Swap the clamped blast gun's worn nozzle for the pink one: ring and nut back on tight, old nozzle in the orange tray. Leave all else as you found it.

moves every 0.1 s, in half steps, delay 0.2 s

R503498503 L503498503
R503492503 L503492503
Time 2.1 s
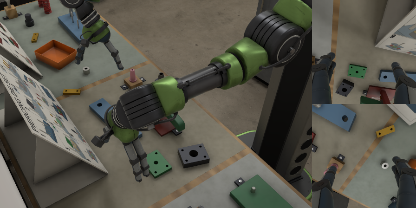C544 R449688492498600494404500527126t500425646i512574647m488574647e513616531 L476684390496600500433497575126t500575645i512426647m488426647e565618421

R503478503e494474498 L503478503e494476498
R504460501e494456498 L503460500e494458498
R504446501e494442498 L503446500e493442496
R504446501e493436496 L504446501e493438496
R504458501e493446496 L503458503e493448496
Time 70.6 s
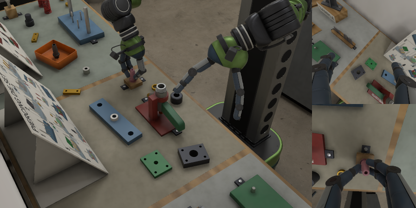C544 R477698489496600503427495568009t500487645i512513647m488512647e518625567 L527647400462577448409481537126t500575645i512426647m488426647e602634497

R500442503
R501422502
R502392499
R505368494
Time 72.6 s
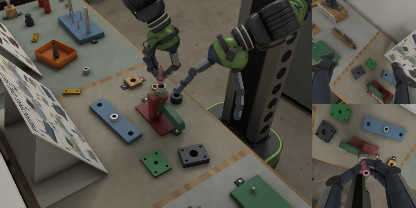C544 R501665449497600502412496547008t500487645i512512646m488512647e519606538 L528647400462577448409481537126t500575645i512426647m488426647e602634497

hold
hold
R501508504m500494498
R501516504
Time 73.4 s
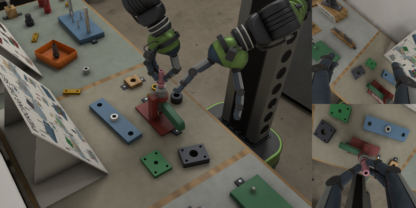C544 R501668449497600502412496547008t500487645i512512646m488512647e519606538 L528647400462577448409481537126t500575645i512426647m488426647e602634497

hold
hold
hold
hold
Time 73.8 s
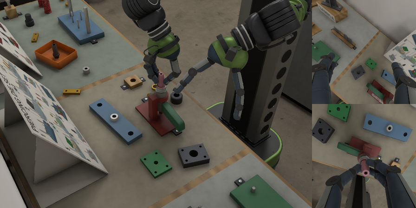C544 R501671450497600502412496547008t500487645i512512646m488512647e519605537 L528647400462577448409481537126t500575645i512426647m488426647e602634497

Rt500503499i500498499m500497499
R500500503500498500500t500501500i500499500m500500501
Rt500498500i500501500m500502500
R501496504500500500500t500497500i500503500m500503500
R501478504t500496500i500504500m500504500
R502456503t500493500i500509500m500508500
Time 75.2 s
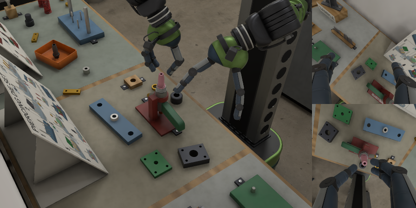C544 R502661450497600502412496547030t500476646i512523647m488523647e520606538 L528647400462577448409481537126t500575645i512426647m488426647e602634497

Rt500498501i500503501m500502501
Rt500486504i500515504m500514504
Rt500469504i500533504m500532504
Rt500459500i500538500m500539500
Rt500464496i500535496m500535496
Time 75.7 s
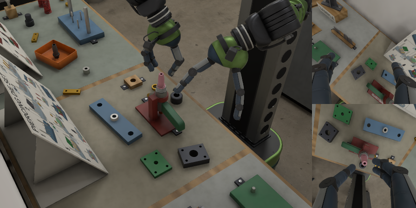C544 R502661449497600502412496547048t500467649i512532650m488532650e520606538 L528647400462577448409481537126t500575645i512426647m488426647e602634497

Rt500478495i500522495m500522495
Rm500511497
Ri500504499
hold
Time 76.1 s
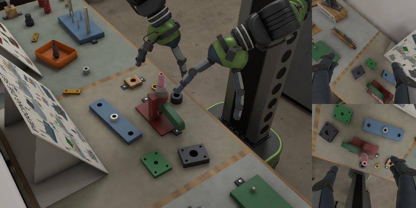C544 R501661449497600502412496547126t500427646i512571647m488571647e520606538 L528647400462577448409481537126t500575645i512426647m488426647e602634497

R500494507491488504500t500508500i500491500m500491500
R499488516476466511500t500512500i500488500m500488500
R501488524463444518500t500511500i500489500m500489500
R500496530457434525500t500511499i500489499m500490499
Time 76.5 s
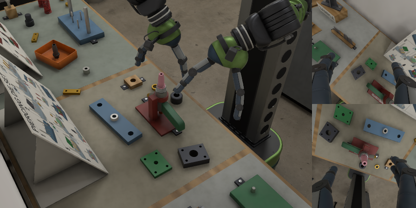C544 R501661449496600501411496546126t500427646i512571647m488571647e520606538 L528647400462577448409481537126t500575645i512426647m488426647e602634497

R501508532455426534500t500511500i500489500m500489500
R500518533457420543500t500511500i500489500m500489500
R500524533463412551500t500512500i500488499m500488499
R499526536469406559500t500511496i500488495m500489495
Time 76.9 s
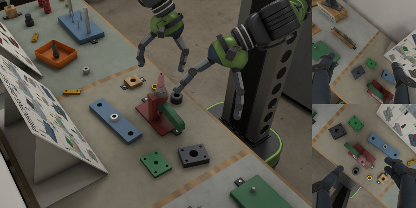C544 R501660453486595472401488510092t500445646i512554647m488554647e523616549 L528647400462577448409481538126t500575645i512426647m488426647e602634497

R499528536478404564500t500511491i500488490m500488490
R499530538489404568500t500513485i500487486m500487486
R499530538499406571500t500512488i500489489m500488489
R498528537510408573500t500504498i500501500m500501500
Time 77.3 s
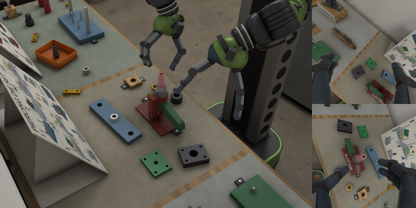C544 R500665458478582447417456466061t500459640i512537639m488538639e528625560 L528647400462577448409481537126t500575645i512426647m488426647e602634497

R497526535515414569500t500502499i500500499m500500499
R497524532520420565500t500503498i500498498m500498498
R497526532524422562500t500502496i500497496m500497496
R497526532530420563500t500502498i500497498m500497498
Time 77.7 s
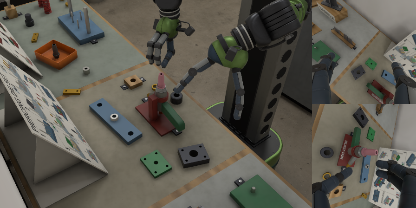C544 R499669463477575438467434433047t500468632i512532633m488532634e533628567 L528647400462577448409481537126t500575645i512426647m488426647e602634497

R495526534536414563500t500502499i500499499m500499499
R497526535540410563500t500504499i500497499m500497499
R495526534543408560500t500501500i500499500m500499500
R497528535548406557500t500502500i500498500m500498500
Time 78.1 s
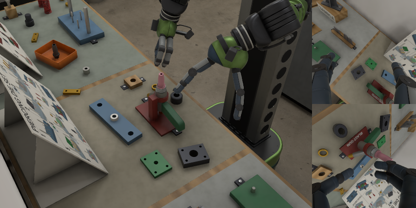C544 R499674468479577440525444421041t500471629i512529630m488529630e536630570 L528647400462577448409481537126t500575645i512426647m488426647e602634496

R495526534550404550500t500499500i500500501m500500501
R495526534554402544500t500499500
R494526532555400536500
R493526530556398530500
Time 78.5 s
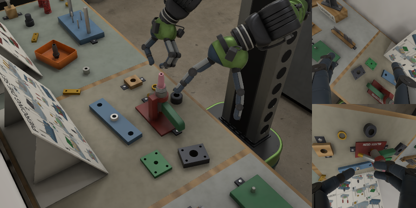C544 R498678473484586451577480439038t500472629i512527631m488528631e539631574 L528647400462577448409481537126t500575645i512426647m488426647e602634496

R493526530554396522500
R493526530554396514500
R493534530552394508500
R493546530548394501500
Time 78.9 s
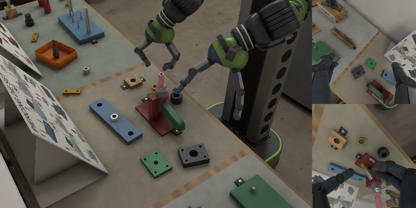C544 R497683478492596473599506490039t500471629i512528631m488528631e539632576 L528647400462577448409481537126t500575645i512426647m488426647e602634496

R494560525540410497500
R495570516525440496500
R497564510
R499544506
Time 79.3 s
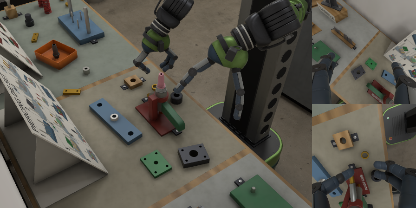C544 R496692482499600497589502545039t500471629i512528631m488528631e537632575 L528647400462577448409481537126t500575645i512426647m488426647e602634496

R501522504500496500500
hold
hold
hold
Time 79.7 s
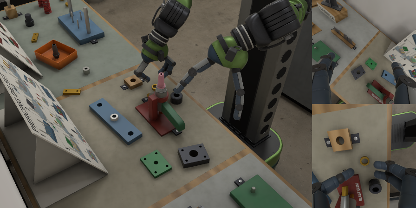C544 R496699483500600500585500553039t500471629i512528631m488528631e536632574 L528647400462577448409481537126t500575645i512426647m488426647e602634496

hold
R501526504t500501500i500498499m500498499
R499552506t500504499i500497499m500497499
R499562506t500501500i500499500m500499500
R499556506
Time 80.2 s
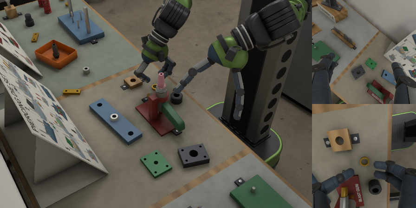C544 R496699483500600500585500553039t500471629i512528631m488528631e536632574 L528647400462577448409481537126t500575645i512426647m488426647e602634496

R501536504
hold
hold
Rt500503501i500496500m500496500
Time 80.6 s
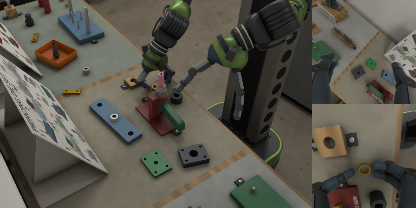C544 R496709484500600500585500553036t500473629i512526631m488526631e536631573 L528647400462577448409481537126t500575645i512426647m488426647e602634496

Rt500504501i500495500m500495500
Rt500504501i500495500m500495500
Rt500505500i500495500m500495500
Rt500505500i500495500m500495500
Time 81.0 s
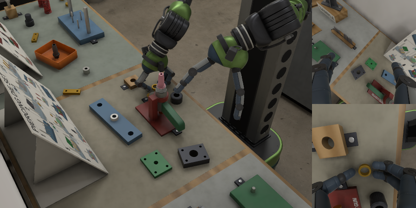C544 R496710483500600500585500553032t500475629i512524631m488524631e536631573 L528647400462577448409481537126t500575645i512426647m488426647e602634496

Rt500505500i500495500m500495500
Rt500505500i500495500m500495500
Rt500499500i500495500m500500499
Rt500501499i500499499m500498498
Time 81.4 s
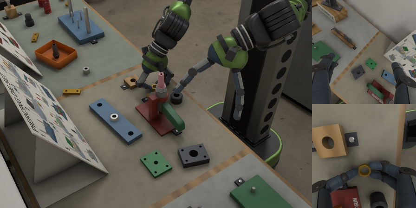C544 R496710483500600500585500553021t500480629i512518631m488519631e536631573 L528647400462577448409481537126t500575645i512426647m488426647e602634496

Rt500504498i500498498m500497498
Rt500506497i500497498m500495498
Rt500506497
R501498504
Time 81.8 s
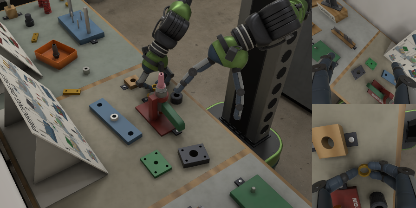C544 R496710483500600500585500553021t500479629i512516631m488518631e536631573 L528647400462577448409481537126t500575645i512426647m488426647e602634496

R501488504t500505498
R500476503
R500466503i500496498
R501466502
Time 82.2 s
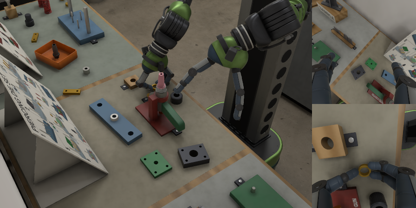C544 R496710484500600500585500553019t500481628i512516631m488518631e536631573 L528647400462577448409481537126t500575645i512426647m488426647e602634496

R501474502
hold
hold
hold
